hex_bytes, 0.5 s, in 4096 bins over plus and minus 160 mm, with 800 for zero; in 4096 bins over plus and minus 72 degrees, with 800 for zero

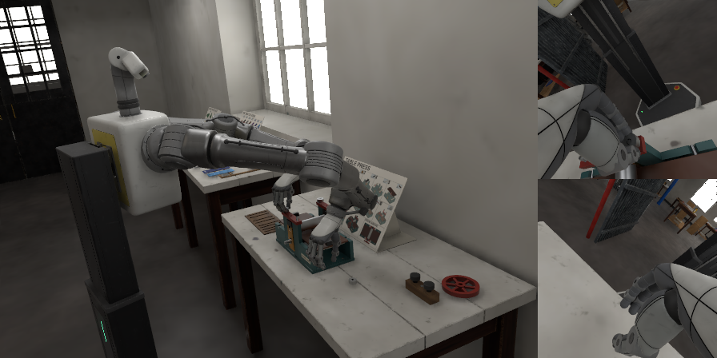R 116 690 1217, 0 100 0, -82 0 -57, 38, tips 14 24 134, 25 78 135, 7 78 135, -12 78 131. L -5 608 1518, 1 100 0, 78 0 63, 17, tips 16 -34 134, 17 -68 135, 4 -66 134, -11 -63 132. Base. Camera 794, -3 31 95, 99 11 0

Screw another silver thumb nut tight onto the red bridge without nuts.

800800800800800800A2F8008008008008008008008008008008008007F98068047FC800E6BFAA7D485984080F7D981B8087DE80A800800800800800800
